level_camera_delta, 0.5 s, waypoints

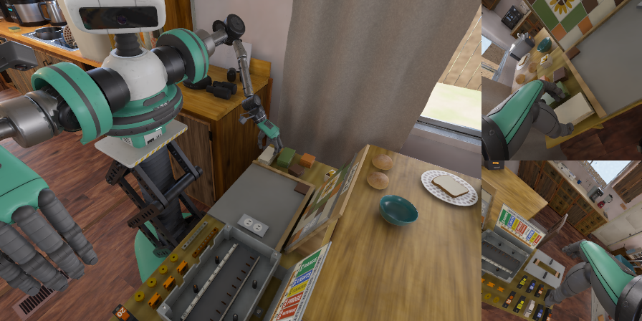R -218 265 163, 0 100 -1, 85 0 -53, 96, tips 15 -12 123, 21 106 124, 4 106 125, -13 107 122, -28 104 102. L 136 693 874, 1 100 1, -85 0 53, 57, tips 15 -11 124, 24 -83 125, 7 -83 126, -10 -40 66, -21 -39 60. Base. Camera 1556, 1 66 75, 100 -2 0

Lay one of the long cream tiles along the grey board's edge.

R500500500 L500517499500501501501t500500500i500500500m500500500l500500500 B500500500
